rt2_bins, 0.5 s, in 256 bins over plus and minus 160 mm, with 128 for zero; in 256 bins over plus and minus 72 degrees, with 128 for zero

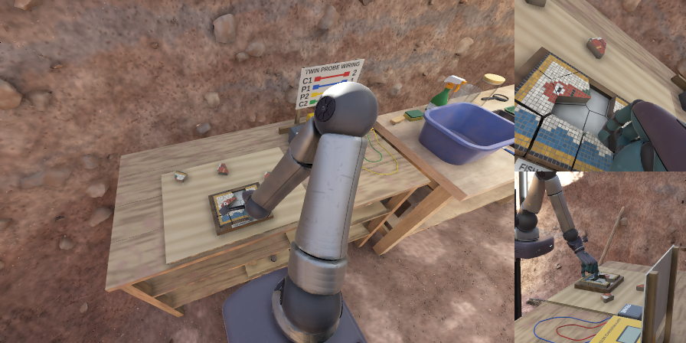R 434 9 57, 0 0 -100, 99 -16 0, 34, tips 13 13 124, 14 79 126, 7 45 63, -10 43 57, -22 41 51. Base. Camera 16 126 783, 62 -23 -75, -34 -94 0

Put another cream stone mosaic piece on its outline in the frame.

0 166 158 139 128 128 122 153 129 129 128 128 128 128 128 128 134 128 127 134 128 128 133 128 128 128
